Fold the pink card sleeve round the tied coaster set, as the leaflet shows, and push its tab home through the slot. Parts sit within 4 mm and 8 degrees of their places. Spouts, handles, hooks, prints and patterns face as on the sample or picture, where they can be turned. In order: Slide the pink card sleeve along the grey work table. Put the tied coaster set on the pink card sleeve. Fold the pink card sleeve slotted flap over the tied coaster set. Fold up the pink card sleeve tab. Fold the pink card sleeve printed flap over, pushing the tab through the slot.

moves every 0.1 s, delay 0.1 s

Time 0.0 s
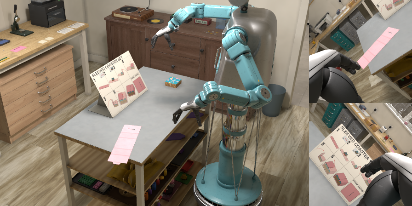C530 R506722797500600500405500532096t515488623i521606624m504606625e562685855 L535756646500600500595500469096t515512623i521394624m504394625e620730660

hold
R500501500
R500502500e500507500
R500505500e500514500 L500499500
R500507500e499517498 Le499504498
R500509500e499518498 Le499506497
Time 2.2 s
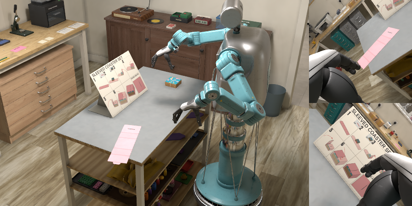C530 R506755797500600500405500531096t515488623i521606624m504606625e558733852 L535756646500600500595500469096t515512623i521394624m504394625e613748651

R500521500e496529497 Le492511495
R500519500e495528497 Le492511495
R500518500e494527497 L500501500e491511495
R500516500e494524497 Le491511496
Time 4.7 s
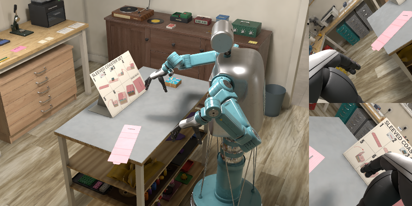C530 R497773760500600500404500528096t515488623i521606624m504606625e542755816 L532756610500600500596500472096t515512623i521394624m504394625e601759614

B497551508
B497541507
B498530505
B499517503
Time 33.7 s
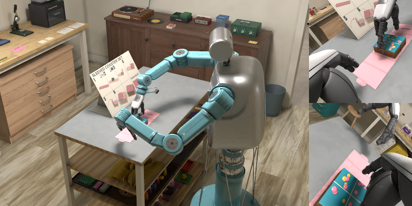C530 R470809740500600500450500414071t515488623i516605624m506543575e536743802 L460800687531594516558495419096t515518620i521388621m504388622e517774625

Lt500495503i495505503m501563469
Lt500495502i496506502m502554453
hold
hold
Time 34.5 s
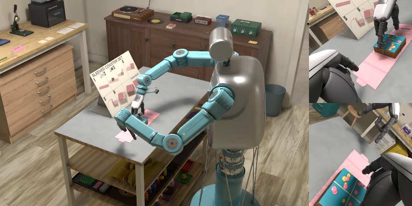C530 R470809740500600500450500414071t515488623i516605624m506543575e536743802 L460800687531594516558495419072t515512623i515395624m506456574e517774625

hold
R502500503500505500500t500509502i500498501 Lt500492502i500509502
R504500506500511500500t500515502i500492502 Lt500486502i500514502
R506500511500518500500t500516499i500489502e505479513 Lt500485500i500517496
R509501514500524500500t500513493i500488500 Lt500488496i500513492
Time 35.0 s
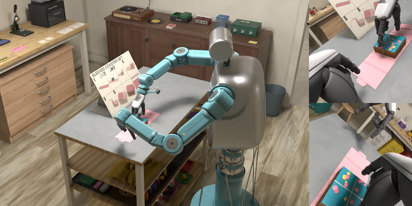C530 R471809741500600500441500419058t516498625i516600625m506543575e536741804 L460800687531594516558495419057t515503625i515406625m506456574e517774625

R511500516500527500500t500510488i500489495 Lt500490490
R512500516500528499500t500503494i500490490 L500501501t500495493i500504492
R511500516499528499500t499502494i499495492 L501502503t500498495
R511500516499529499500i499496492 L503504507t500498499i500501500
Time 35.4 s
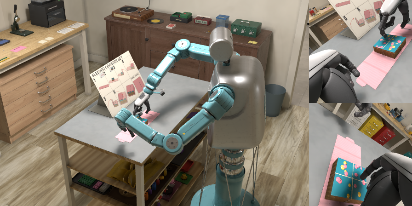C530 R475809748500600501415501447038t516510615i516584619m506543575e539730809 L460801688531594516558495419039t515491617i515418615m506456574e517774626

R510500517500529500500t500504497i500499502m500500499 L506507514500500499500t500494497i500504500m500500499
R510500517500529500500t499501499i500499497m500501500 L508511519t500498499i500501499m500501500
R510500516500529500500t500500499e503504505 L509514524501500498500t500496499i500504498m500500499
R510499516500529500500t500499500e501502502 L510515527502500498500t500495500i500505498m500500497
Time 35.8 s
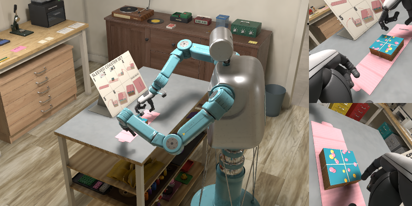C530 R480809755500600499401500486035t515513612i515582616m506544574e542732814 L463804694532593516558494419034t515487615i516420614m506456574e518776628

R510500516501528500500e500503500 L511516528502500498500t500501498i500497500m500500501
R511501518501528500500e499504498 L512515528502500498500
R513504521502526500500m500499500 L511515528
R515508525503523500500 L511516527501499498500
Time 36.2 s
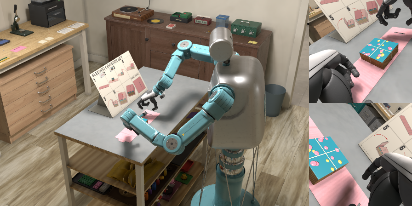C530 R484809761500600500403500522036t515512612i515582613m506544575e543734815 L467810704535592518558495419033t515486613i515419613m506457574e519780633

R517513532506520499500 L510515524501499498500
R519518536508517499500 L508514520501500499500
R517520534508514499500e505508506 L506512514
R515520527506511499500e503508503 L505511510501500500500
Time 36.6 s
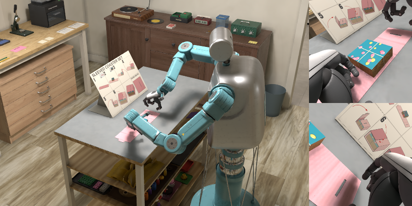C530 R492815776502600508415497552036t515512612i515582613m506543575e545737817 L472817715537591520558494419036t515488613i515418614m506457575e520784639

R508518516504507499500e501508500 L503509506
R503516506 L502508504
R500511500 L501505502
R500506499500500500500 L501503502
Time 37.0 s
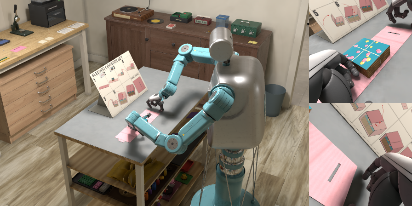C530 R495821782504599513420495559036t515512612i515582613m506543575e546741818 L473820718537591521558495419036t515488613i515418614m506457575e522785641

R500503499 L500501501
L500501500
hold
Rt501499501
hold
R499501499 L500502500
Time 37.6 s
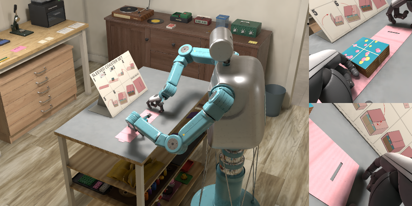C530 R495823782504599513420495559035t514512612i515582613m506543575e545742817 L473821718537591521558495419036t515488613i515418614m506457575e522786641

Rt501498501 L501505501
R499501497t502498501 L502507501
R499502497 L502508500
R498502496 L502509499
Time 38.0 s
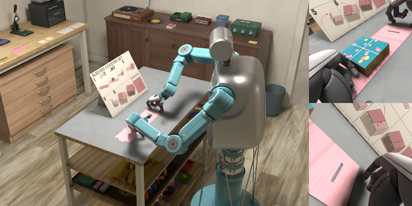C530 R495823781504599513420495559036t514511612i515582613m506543575e545742817 L473822718536591521558496419036t515488613i516418613m506457575e522786641

R498502496
R498502497499500500500 Li499499501
R499500498498500500500
R499499499495499500500t504499500 Li498499502
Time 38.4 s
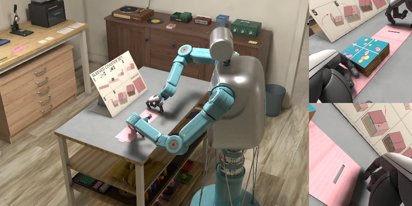C530 R494823780504599512420496560036t514511612i515582613m506543575e545742816 L473822718535591522558497419036t515488613i516418612m506457575e523787641

R499497500490498499500t504499500
R498495500485498499500 L502507498i498498503
R498495500483498498500t504500500
R497494499484496498500e516493517
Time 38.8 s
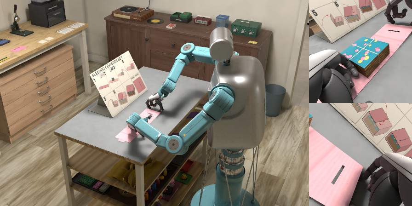C530 R494821780505600496418506557037t514511612i515582613m506543575e549741822 L473822718535591522558497419036t515488613i515419612m506457575e523787641

R497492498487495499500
R498489497489494501500 Li499497503
R500486496491492503500
R501488497493492503500
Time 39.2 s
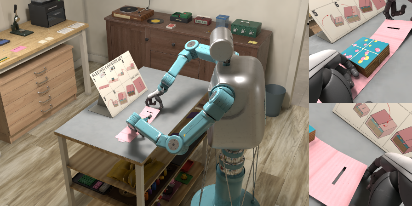C530 R494818779506597479414516548036t516511612i515582613m506543575e556739828 L473822718535591523558498419036t515488613i515419613m506457575e523787641

hold
Rt498500500 Li499496502
R499500500
Ri501499501
Rt499500500
Li498496501
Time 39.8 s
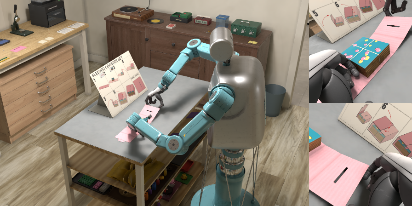C530 R494815778505597475411516543037t516511612i515583614m506543575e559738831 L473822718535591523558498419036t515488613i515419614m506457575e523787641

R499501500 Li498495501
R498502500
Ri500499500
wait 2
R498491497497497503500i501499499
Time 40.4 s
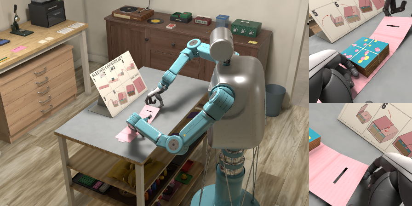C530 R494815778505597475411516543036t516511612i515582614m506543575e559738831 L473822718535591522558498419036t515488613i515418613m506457575e523787641

R496482494494495505500
R494476490492496506500
R492476486492498505500 Li499495502
R490477483493499505500e498493499
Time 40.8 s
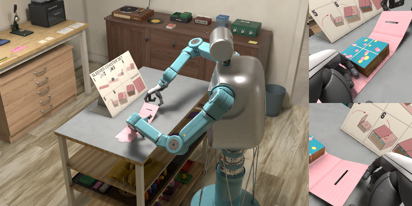C530 R493809776501595468408513538036t516511612i515582613m506543575e562737833 L473822718535591522558497419036t515488613i515418613m506457575e523787641

R488478480493500505500e493494495
R487481477494500503500e489494493
R486484476495500502500i500500501
R484490474497497502500
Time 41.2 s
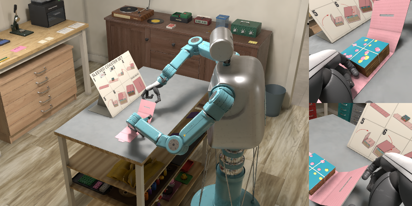C530 R488799767495591459407511536036t516511612i516582613m506543575e560734832 L473822718535591522558497419036t515488613i515418613m506457575e523787641

R483496473498493503500
R484503473498491504500
R485509475497490506500 Li498495503
R486512478496490507500
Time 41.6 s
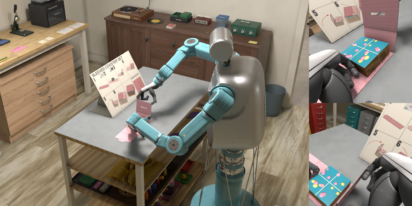C530 R482796757494589456405509530036t515511612i515582614m506543575e553735826 L473822718535591522558497419036t515488613i515418613m506457575e523787641

R487514481496489508500i500501500e493513491
R489516486498488508500
R492517490500488507500
R495518494500489507500
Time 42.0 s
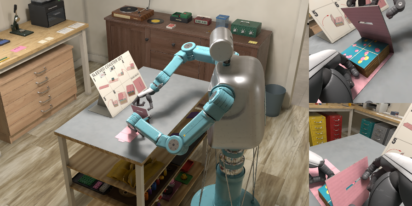C530 R477801748493587451401500514036t516511612i515582614m506543575e549740822 L473822718535591522558498419036t515488613i515418614m506457575e523787641

R497518498500491507500
R499517501500495507500i499500500
R499514502500498506500 Li498494501
R500510502500500504500
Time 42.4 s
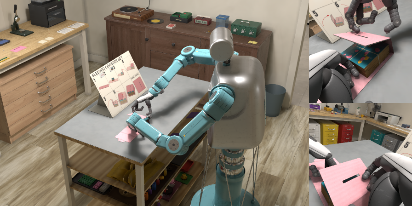C530 R475809746490586450401488499036t516511612i515582613m506543575e550747821 L473822718535591523558498419036t515488613i515418614m506457575e523787641

R501507503500502501500 L501508499
R502504505500503500500 L499502497
R503503507500504500500 L495496495497501499500
R504502508500505500500 L487491491497502503500
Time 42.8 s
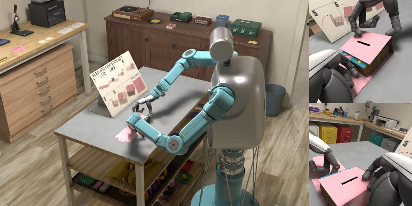C530 R475812747486586450401484501036t516511612i515582613m506543575e552752822 L474822718536591522558497419037t515488613i515417614m506457575e523787641

R504503507500504500500 L481488488497504508500i499500500
R503506504500503499500 L477491488497506512500i501504499
R503509501i500501500 L476497490496508515500i502505499
R502510500 L475500491496508516500i501504499
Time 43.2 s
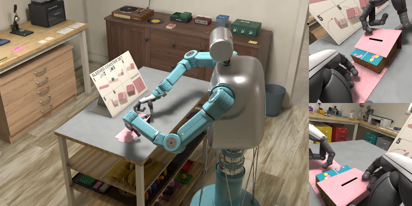C530 R477812750483586451402484506036t515511612i515582613m506543575e555754824 L466818713527595517554499416038t515488613i514414615m506457575e519783640

L474500491496508516500
L474500491496508516500
L474501491496508517500
Ri498499502 L475502491497507516500
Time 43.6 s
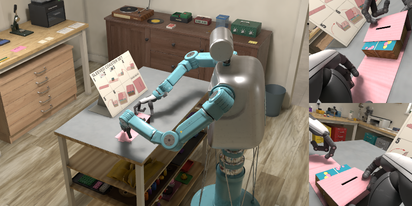C530 R477813750482585451402483506037t515511612i516583612m506543575e556755824 L456818710509599510544505410036t515488613i515418614m506457575e517780640

L478504491497506514500
Ri498499503 L485508493499504510500
L491511495500502506500
L496510498501501502500
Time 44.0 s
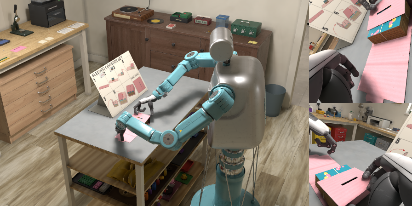C530 R477812750482585451402483506037t515511612i516583612m506543575e556755824 L446819706488599506533510406036t515488613i515418614m506457575e516779640

L499507500
hold
Ri498500502 L500502500500500500500
hold
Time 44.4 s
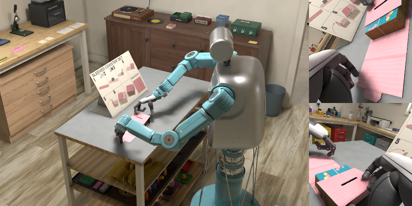C530 R477812750481585451402482506036t515511612i515582613m506543575e556755824 L445822705485599507531512406036t515488612i515418614m506457575e516779640

Lt500501500
hold
L499502501499500500500
L500502503498500499500t501501500
L500502505497500499500
L501502505497500499500
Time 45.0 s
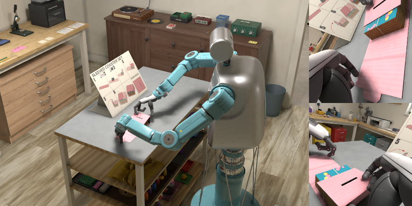C530 R477812750481585451402482506036t515511612i515582613m506543575e556755824 L445822705485599506532510406036t515489612i515418614m506457575e516779640

L500502505496500498500
Ri498500502 L500502504495501496500
L499501504494500493500
L498500503494500489500t502499500
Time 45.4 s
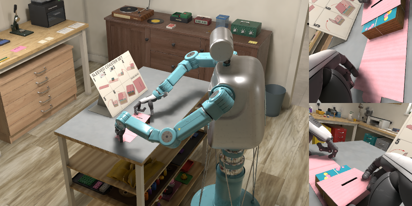C530 R477812750481585451402482506036t515511612i515582613m506543575e556755824 L445823707489599498531502405038t514490613i515418613m506457575e514777643

L499500504495500489500
Rt500501500 L500500504494500491500t503498499
L501500504494499494500t501499500
L501500505494499497500t499500500i501499501
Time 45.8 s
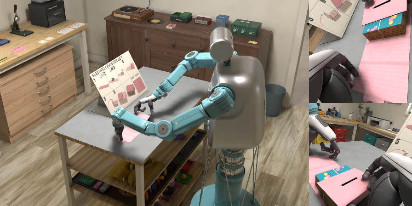C530 R477812750481585451402482506036t515511612i515582614m506543575e556755824 L445822707502600492531492405036t516489612i515419613m506457575e509772651

Ri498500501 L501500505495500498500
L502500506t499500500i501498501
L503500506501500500500
L503501506504500502500i500497500
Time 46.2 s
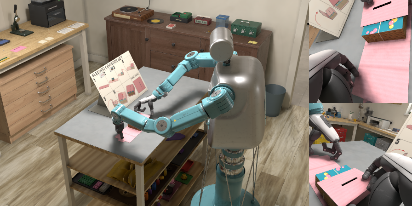C530 R477812750481585451402482506036t515512612i515582613m506543575e556755824 L446821709505599485531484406036t515489612i516419613m506457575e508769654

L502502505507500503500
L503502505510500503500i499499500
Rt500499500 L502502503511500503500i499501500
L500503500509500503500
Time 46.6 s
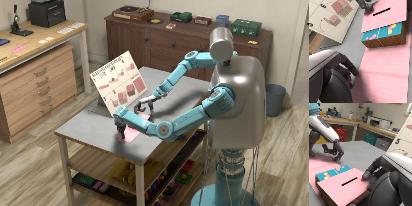C530 R477812750482585451402482506036t515512612i515582613m506543575e556755824 L448822712501600497531497405037t515489612i515416614m506457575e510773651

L500503500506500502500
L500502500503500501500
Rt500501500i499500502 L499501500
L499502499501500500500
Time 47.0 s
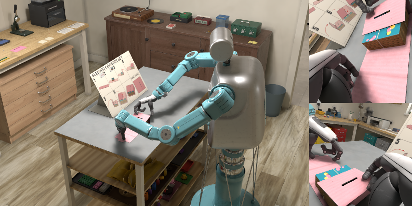C530 R477812750481585451402482506037t515511612i515582613m506543575e556755824 L448822712498600504531505405037t515489612i515417614m506457575e513777648

L499502500502500500500
hold
hold
L499502500499500500500
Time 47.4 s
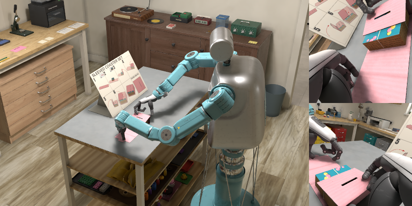C530 R477812750481585451402482506036t515512612i515582613m506543575e556755824 L448822712498600506531506405037t515489612i515417614m506457575e513777647

L499499500498500499500
L499494501498500499500
L499489500498497499500
L500488496499493500500
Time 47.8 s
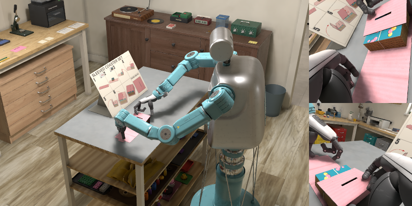C530 R477812750481585451402482506036t515512612i515582613m506543575e556755824 L448820712499600504532504405036t515489612i515417614m506457575e513776648

L501490493500488500500
L501494491501484500500
L500497490501482501500
L500499489500481501500
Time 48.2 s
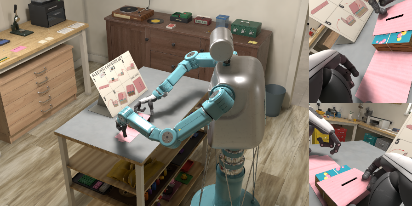C530 R477812750481585451402482506036t515512612i515582613m506543575e556755824 L449816709498600503549504413036t515489612i515417614m506457575e514778643

L500501490499481502500
L500502491498481503500e508506491
L500503491497482503500
L500504491496482503500
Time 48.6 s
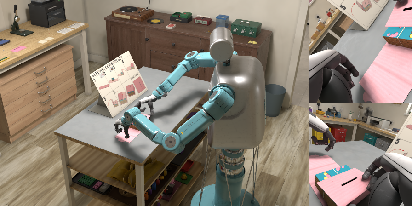C530 R477812750481585451402482506036t515512612i515582613m506543575e556755824 L449816705494600500571505430036t515489612i515417614m506457575e518781638

L500505491496482503500
L500505492496482503500
L499508493497483502500
L499512496498486501500
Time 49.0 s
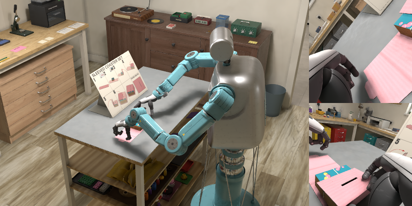C530 R477812750481585451402482506036t515512612i515582613m506543575e556755824 L449818701490599493587505450036t515489612i515417614m506457575e521784638

L499513498499490501500
L499512499500495500500
L499508500500498500500
Ri498501501
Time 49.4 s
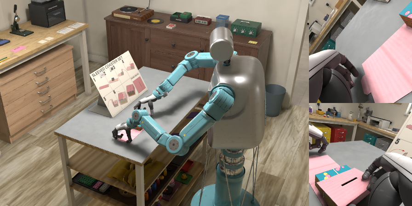C530 R477812750481585451402482506036t515512612i515582613m506543575e556755824 L449823700490599491592505461036t515489612i515417614m506457575e524787641

hold
hold
L498497499500502500500
L497493498500505500500
L495492499500512500500
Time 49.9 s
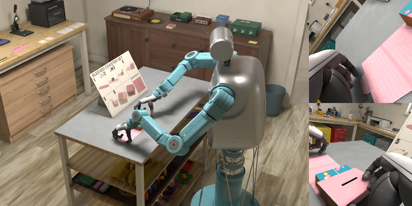C530 R477812750482585451402482506036t515512612i515583613m506543575e556755824 L449822699490599491592505461036t515488612i515417614m506457575e523787641

Ri499500502 L495494502501519500500
L495497504501524500500
L495500506501527500500
L495501507501528500500
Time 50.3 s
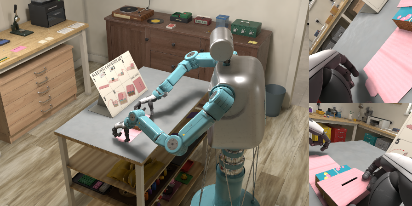C530 R477812750482585451402482506036t515512612i515582613m506543575e556755824 L447820700488599493582506443036t515489612i515417614m506457575e521783637

L495501508501528501500
L495501507501527501500
L495502507501525501500
L497504506502519501500
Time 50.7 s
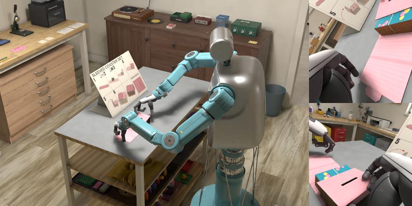C530 R477812750481585451402482506036t515512612i515582613m506543575e556755824 L445820703486599500549507413036t515489612i515417614m506457575e517778636

L498507504502512501500
Ri498501502 L499507501
L500505501501502500500
L501504502
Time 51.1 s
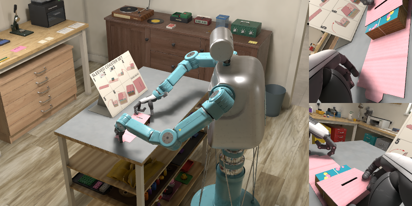C530 R477812750481585451402482506036t515512612i515582613m506543575e556755824 L444822705485599505532510406036t515489612i515417614m506457575e515777639

L501503503499500499500
L501503504498499499500
L501503504497500499500
hold
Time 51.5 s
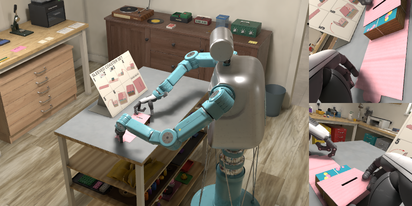C530 R477812750481585451402482506036t515512612i515582613m506543575e556755824 L445822706486599505531509405037t515489612i515417614m506457575e515777639

Ri499501503 L500502503
L500502502t502500500
hold
Lt503499500
Ri498501502 L500502502
